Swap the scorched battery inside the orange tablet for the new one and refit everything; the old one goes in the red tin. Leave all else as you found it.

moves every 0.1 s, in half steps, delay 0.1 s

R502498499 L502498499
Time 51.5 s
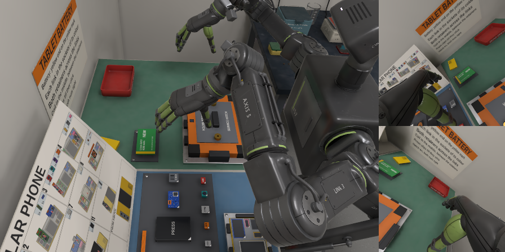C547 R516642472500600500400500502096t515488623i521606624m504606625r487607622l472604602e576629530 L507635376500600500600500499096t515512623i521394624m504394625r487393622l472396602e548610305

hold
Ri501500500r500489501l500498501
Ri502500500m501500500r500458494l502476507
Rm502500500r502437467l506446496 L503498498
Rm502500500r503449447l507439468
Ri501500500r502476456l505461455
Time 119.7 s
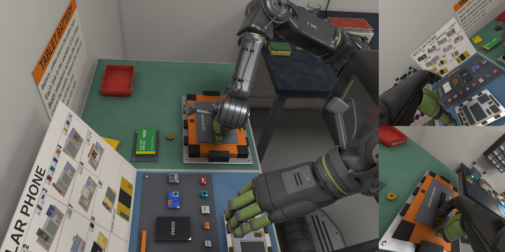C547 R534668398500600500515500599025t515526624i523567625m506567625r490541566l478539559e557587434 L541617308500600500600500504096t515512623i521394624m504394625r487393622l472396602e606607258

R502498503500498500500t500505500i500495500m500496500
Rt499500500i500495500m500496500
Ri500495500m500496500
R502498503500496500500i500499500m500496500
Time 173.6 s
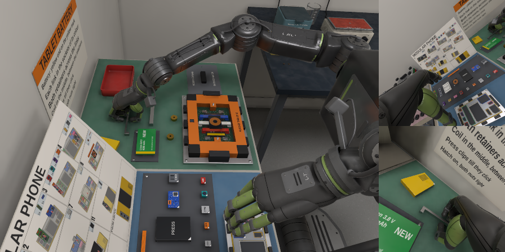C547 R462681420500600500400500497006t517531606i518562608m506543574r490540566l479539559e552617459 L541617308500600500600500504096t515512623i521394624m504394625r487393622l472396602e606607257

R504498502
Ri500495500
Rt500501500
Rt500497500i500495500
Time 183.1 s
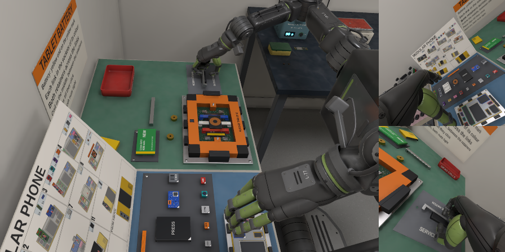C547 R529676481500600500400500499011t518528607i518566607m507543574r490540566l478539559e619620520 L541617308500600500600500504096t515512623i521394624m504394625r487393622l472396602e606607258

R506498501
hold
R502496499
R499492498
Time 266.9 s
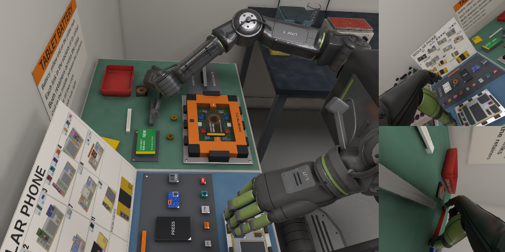C547 R488678465535567566412500547055t516499624i515593625m507545563r490543556l478542551e552614460 L541617308500600500600500504096t515512623i521394624m504394625r487393622l472396602e606607257

R502498503
hold
hold
R501498502
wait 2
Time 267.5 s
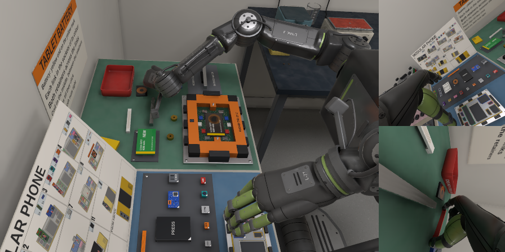C547 R488678465535567566412501547055t516499624i515594625m507545563r490543556l478542551e552614460 L541617308500600500600500504096t515512623i521394624m504394625r487393622l472396602e606607257

Rt500509501i500492501
Rt500501500i500499500
Rt500498500i500502500
Rt500496500i500504500
Rt500491499i500509499m500499502r500499502l500499501
Rt500490498i501511498m500498506r500498504l501498504
Rt499493499i500507499m500498507r500496505l501497504
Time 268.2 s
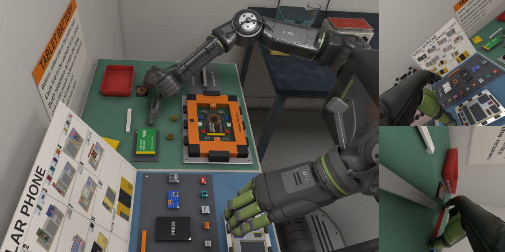C547 R488678465535567566412500547066t516492624i515601625m507545564r490543557l478541551e552614460 L541617308500600500600500504096t515512623i521394624m504394625r487393622l472396602e606607257

Rm500499507r500498506l501499505
Rm500500506r500500504
Rr500501503l500500502
Rr500500502l500500502
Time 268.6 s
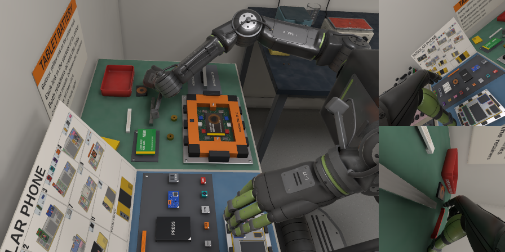C547 R488678465535567566412500547071t515487623i515604624m507543573r490540563l478540557e552614460 L541617308500600500600500504096t515512623i521394624m504394625r487393622l472396602e606607257

Rr500500502
Rr500500502l501500502
R504496502
hold
R501496502
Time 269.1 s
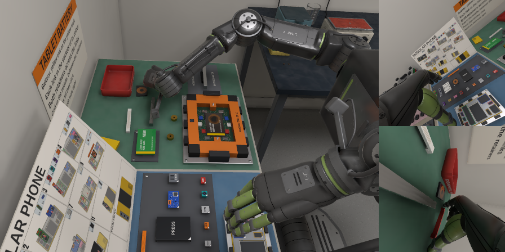C547 R488678465535567566412500547071t515487623i515604624m507543574r490541566l479539559e552613460 L541617308500600500600500504096t515512623i521394624m504394625r487393622l472396602e606607257

R501494502
R503490500
R502482503497500502500
R504474505489500506500
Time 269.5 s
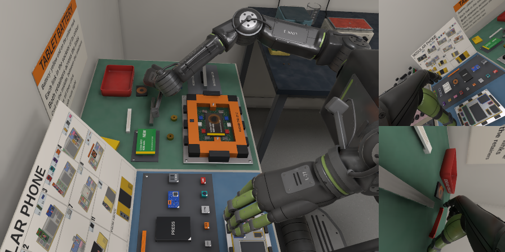C547 R488676465535567565412500547071t515487623i515604624m507543574r490541566l479539559e553612461 L541617308500600500600500504096t515512623i521394624m504394625r487393622l472396602e606607257

R506474508477500513500
R506484511459500522500
R507490512446500529500
R507492512440500531500e554490600
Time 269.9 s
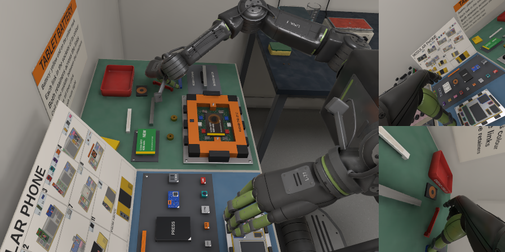C547 R488673466523587543411500547071t515487623i515604624m507543574r490541566l479539559e559608477 L541617308500600500600500504096t515512623i521394624m504394625r487393622l472396602e606607257

R507494512440500531500
R507494512442502530500
R508496514443502531500
R508498514443500531500
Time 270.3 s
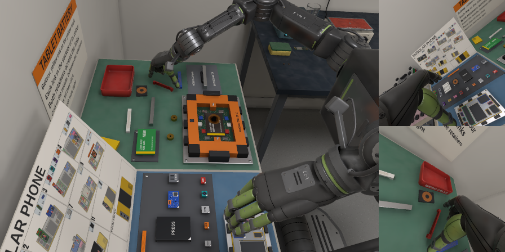C547 R489672466500600501412500547071t515487623i515604624m507543574r490541566l479539559e574610497 L541617308500600500600500504096t515512623i521394624m504394625r487393622l472396602e606606257

R510502513442500530500
R509502511442500530500
R507504512442500533500e567528544
R507504512442500533500e561526536
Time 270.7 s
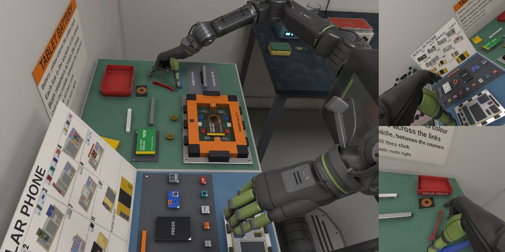C547 R489673468478588459412500547071t515487623i515604624m507543574r490541566l479539559e590617510 L541617308500600500600500504096t515512623i521394624m504394625r487393622l472396602e606607257

R506502508452500527500
R504500505477500513500
hold
hold
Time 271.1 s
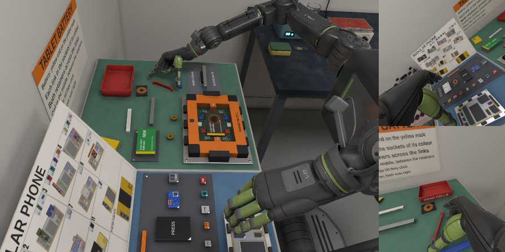C547 R489673468468574441412500547071t515487623i515604624m507543574r490541566l479539559e596621513 L541617308500600500600500504096t515512623i521394624m504394625r487393622l472396602e606607257

hold
hold
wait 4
R503496498
hold
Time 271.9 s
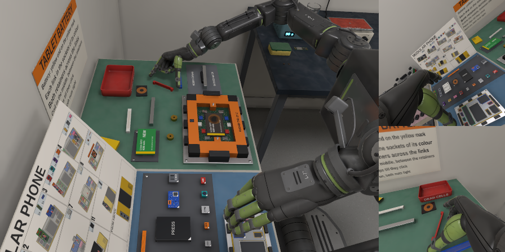C547 R489673468468574441412500547071t515487623i515604624m507543574r490541566l479539559e596621513 L541617308500600500600500504096t515512623i521394624m504394625r487393622l472396602e606607257

hold
hold
R499508493
R496518488500498500500
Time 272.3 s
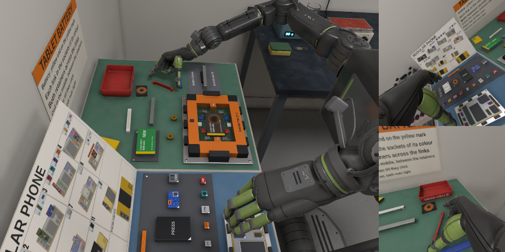C547 R489674467468574441412500547071t515487623i515604624m507543574r490541566l479539559e595621513 L541617308500600500600500504096t515512623i521394624m504394625r487393622l472396602e606607257

R497520490
R499514496
R503508500
R503506500
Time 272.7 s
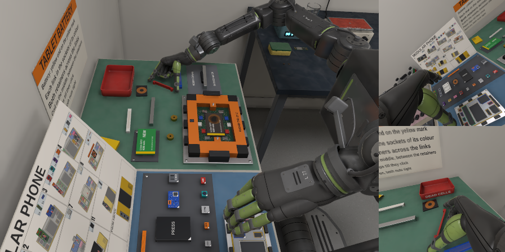C547 R489677466469574441411500546071t515487623i515604624m507543574r490541566l479539559e594622512 L541617308500600500600500504096t515512623i521394624m504394625r487393622l472396602e606607257

hold
hold
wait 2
Rt500508502i500495501
hold
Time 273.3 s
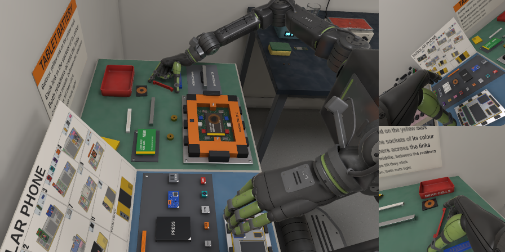C547 R489678466469574441411500546071t515487623i515604624m507543574r490541566l479539559e594622512 L541617308500600500600500504096t515512623i521394624m504394625r487393622l472396602e606607257

Rt500508501i500495500
hold
Rt500501501i500503499
Rt500506502i500498501m500500498r500500498l500500499
